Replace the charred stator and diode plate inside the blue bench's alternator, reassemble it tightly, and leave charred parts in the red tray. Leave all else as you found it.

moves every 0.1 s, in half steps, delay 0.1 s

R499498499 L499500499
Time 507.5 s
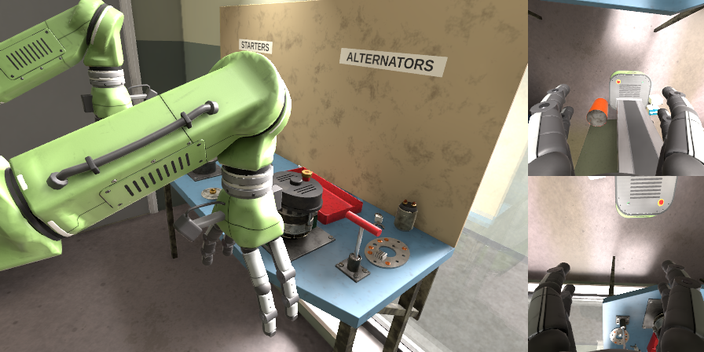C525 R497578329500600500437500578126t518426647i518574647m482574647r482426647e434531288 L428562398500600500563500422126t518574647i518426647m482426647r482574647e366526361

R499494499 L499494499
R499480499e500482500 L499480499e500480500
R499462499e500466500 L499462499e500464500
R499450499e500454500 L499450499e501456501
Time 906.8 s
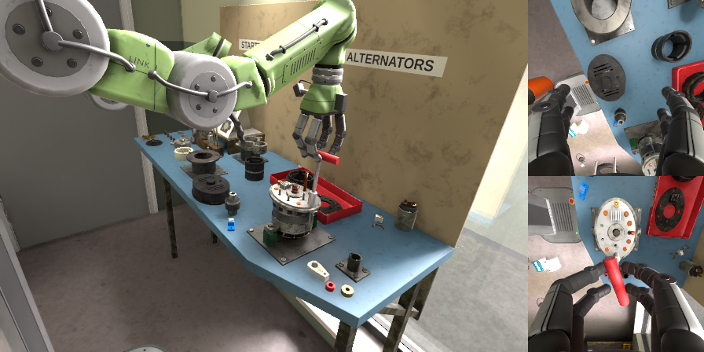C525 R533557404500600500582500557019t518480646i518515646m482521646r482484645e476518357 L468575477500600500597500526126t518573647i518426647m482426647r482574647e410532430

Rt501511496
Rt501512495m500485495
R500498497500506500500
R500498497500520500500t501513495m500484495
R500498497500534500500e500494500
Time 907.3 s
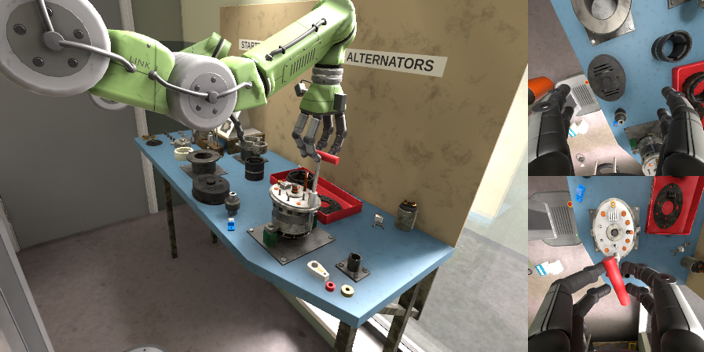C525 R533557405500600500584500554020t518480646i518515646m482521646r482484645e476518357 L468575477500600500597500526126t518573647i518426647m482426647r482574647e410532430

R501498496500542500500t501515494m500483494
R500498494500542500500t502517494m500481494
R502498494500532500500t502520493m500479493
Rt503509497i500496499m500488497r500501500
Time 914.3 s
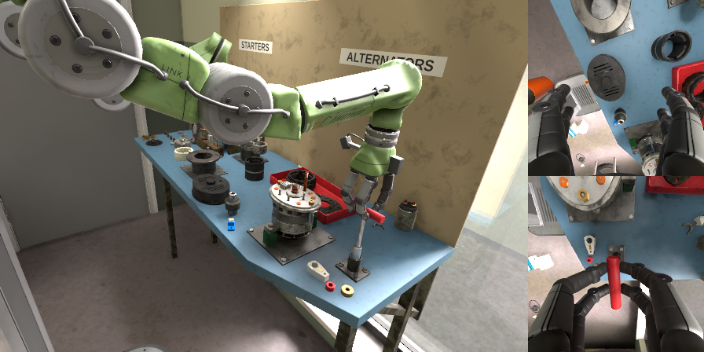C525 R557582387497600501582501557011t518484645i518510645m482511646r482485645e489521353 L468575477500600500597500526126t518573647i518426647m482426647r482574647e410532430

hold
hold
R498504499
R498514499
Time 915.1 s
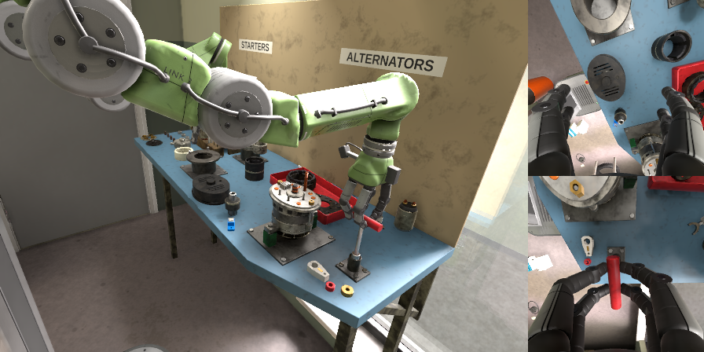C525 R557588387497600501582501557011t518484645i518510645m482511646r482485645e489522353 L468575477500600500597500526126t518573647i518426647m482426647r482574647e410532430

R497510497
hold
hold
hold
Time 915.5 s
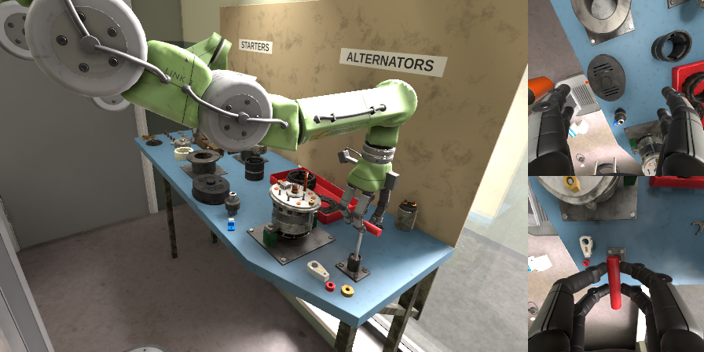C525 R557590387498600502582501557011t518484645i518510645m482511646r482485645e489523353 L468575477500600500597500526126t518573647i518426647m482426647r482574647e410532430

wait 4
Rt500516493i500477488m500477488r500523489 L492496506
Rt500499500i500499500m500499500r500501500 L483494517
Ri500501500m500501500r500499500 L473494529498500499500
Rt500499500i500501500m500501500r500499500 L469496537
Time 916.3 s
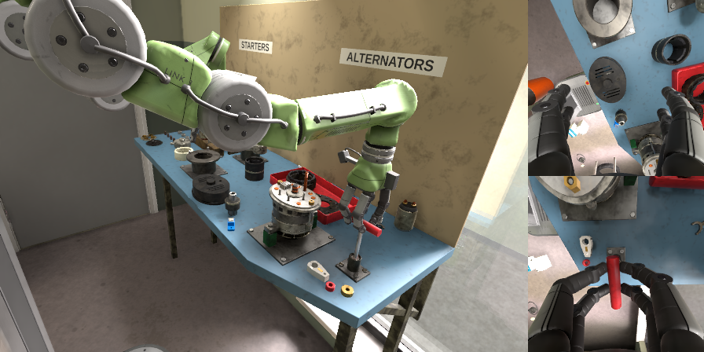C525 R557589387498600502582501557014t518482646i518511646m482512646r482484646e489523353 L466574480500600500597500526126t518573647i518426647m482426647r482574647e410532431

R497500500t500499500i500501500m500501500r500499500 L473500532
Ri500501500 L481504523
Rm500501499 L489502509
R498496499t500499499 L496500502
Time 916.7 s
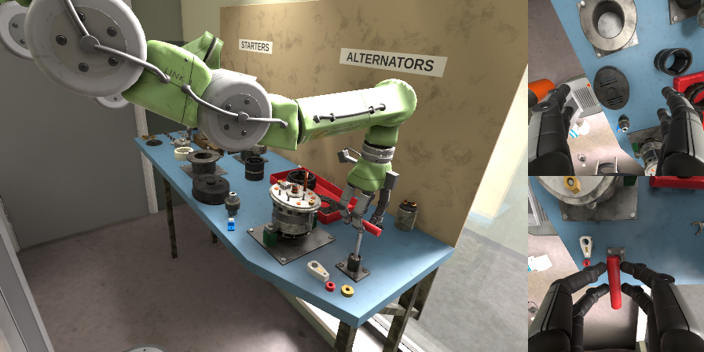C525 R557590387498600501582501557017t518480646i518513646m482514647r482482646e489523353 L462575486500600499597500525126t518573647i518426647m482426647r482574647e409531433

R498484499
R496470499500496500500
R482460506500484500500t500502500m500499500
R464460514500466500500t500502501i500505500m500504501r500499500
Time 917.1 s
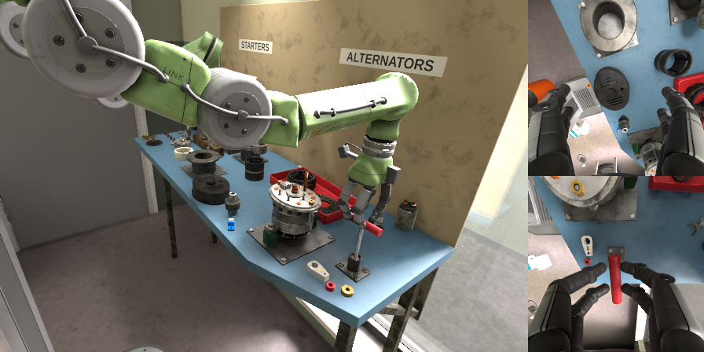C525 R557586387498600501581501559018t518479645i518514646m482515646r482482646e488522353 L462575486500600499597500526126t518573647i518426647m482426647r482574647e409531433

R436470530501438498500t500501501i500506500m500505500r500498500
R411484540501414498500t500499501m500505500
R398492547501400498500i500504501m500503500
R396492549501396498500
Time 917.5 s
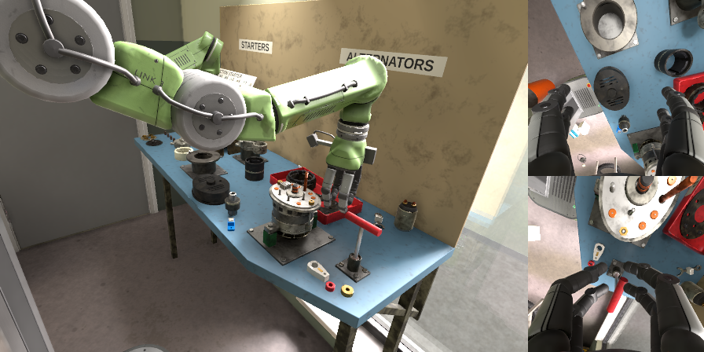C525 R542581394499600501544500590022t518481646i518519646m482519646r482480646e480523353 L462575486500600499597500526126t518573647i518426647m482426647r482574647e409531433

R398492547501396498500
R398492547500398500500r500499500
R398498547500396500500e454492496
R398504547500396500500e457490495 Le502504501
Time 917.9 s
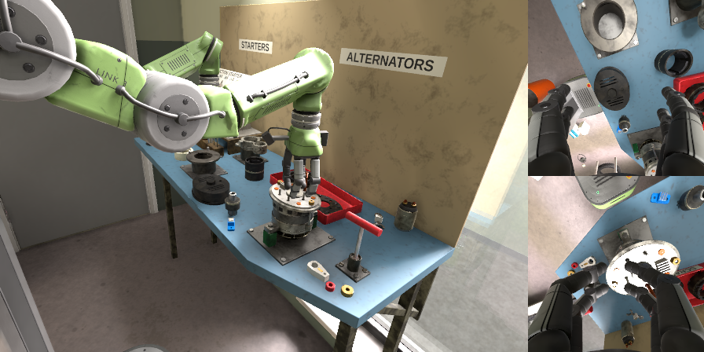C525 R521579405499600501471499596024t518480646i518520647m482520646r482480646e467524351 L462575486500600499597500526126t518573647i518426647m482426647r482574647e409531433

R399514546500398500500
R402526546500400500500
R410544542500408500500
R419564537500420500500
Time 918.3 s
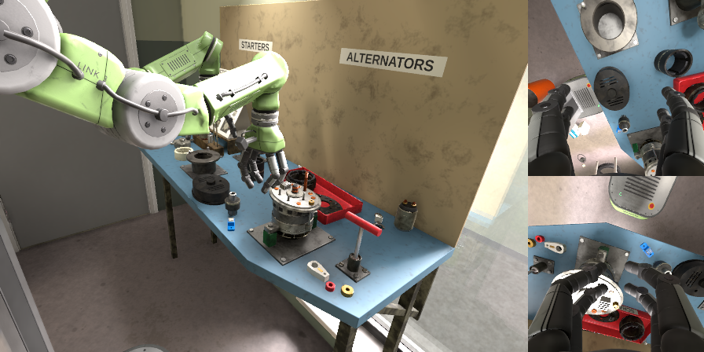C525 R501583415500600500414500551024t518480646i518520647m482520646r482479646e459523350 L462575486500600499597500526126t518573647i518426647m482426647r482574647e409532433

R436582527502436501500
R451594521502448501500
R459596518502458501500
R465588517503464500500
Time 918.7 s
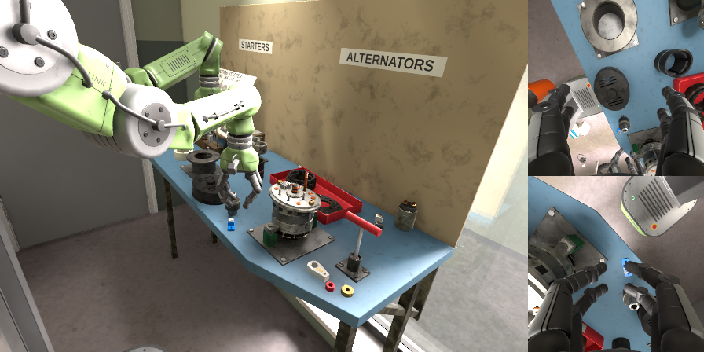C525 R488601420500600499400500509024t518480646i518520647m482520646r482479646e456528351 L462575486500600499597500526126t518573647i518426647m482426647r482574647e409532433

R474568512503474500500
R485546506503484500500
R494522500
hold
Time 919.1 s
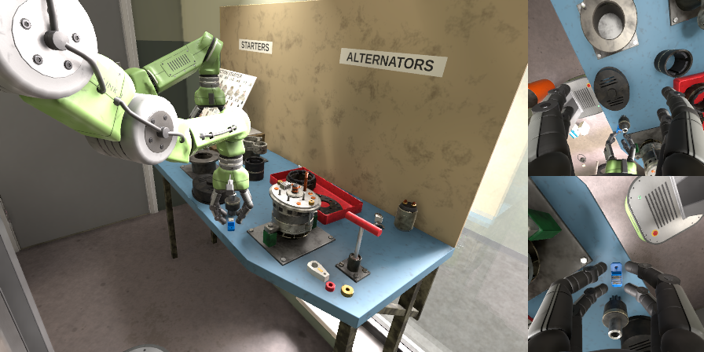C525 R483614423500600500400500491024t518480646i518520647m482520646r482479646e455531354 L462575486500600499597500526126t518573647i518426647m482426647r482574647e409532433

hold
R500498497
hold
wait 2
R500508497t500499500i500499500e500514503
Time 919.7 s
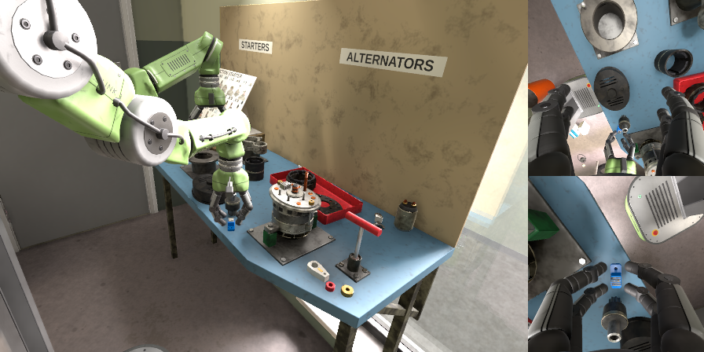C525 R483614423500600500400500492024t518480646i518520647m482520646r482479646e455531354 L462575486500600499597500526126t518573647i518426647m482426647r482574647e409532433

R500516497500498500500t500505499i500491498m500493498r500508498e502514504
R500520497t500501500i500498500m500499500r500501500
R500516500t500505499i500491497m500492498r500508498
R500512497t500499501i500503501m500502501r500498501
